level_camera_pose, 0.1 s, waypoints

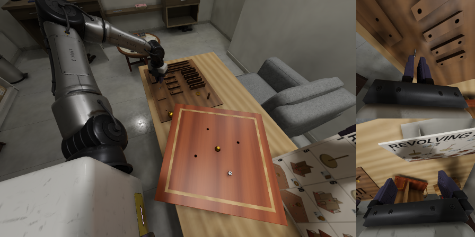R 440 275 87, 0 100 0, 33 0 -95, 94. L -109 503 592, 0 100 0, 93 0 -36, 12. Base. Head 71 58. Camera 575, 0 85 53, 100 0 0
R610569272500600500533500405094 L473626398500600500593500464012 B500500500 E500500

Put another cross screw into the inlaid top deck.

R610568272 L473625395500600501594500465017 B501500500 E499500
